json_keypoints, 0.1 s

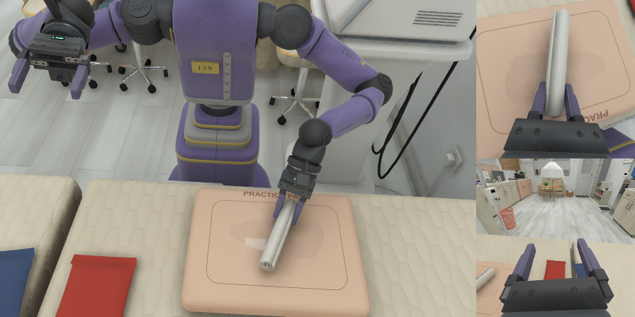R 442 -212 1002, 99 9 -7, 10 -98 14, 68. L 434 169 688, 61 -25 -75, -37 -93 0, 28. Camera 839 58 1337, -65 1 -76, -4 100 4
{"right": {"points": [322.8, -222.5, 1010.7, 437.8, -168.5, 995.7, 446.4, -255.2, 1008.4]}, "left": {"points": [360.3, 198.8, 777.9, 425.1, 147.2, 687.9, 442.7, 191.4, 687.7]}}

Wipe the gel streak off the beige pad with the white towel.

{"right": {"points": [322.8, -222.2, 1010.7, 437.8, -168.4, 995.8, 446.3, -255.1, 1008.4]}, "left": {"points": [360.8, 217.2, 775.1, 427.1, 171.2, 684.4, 440.9, 206.5, 684.5]}}
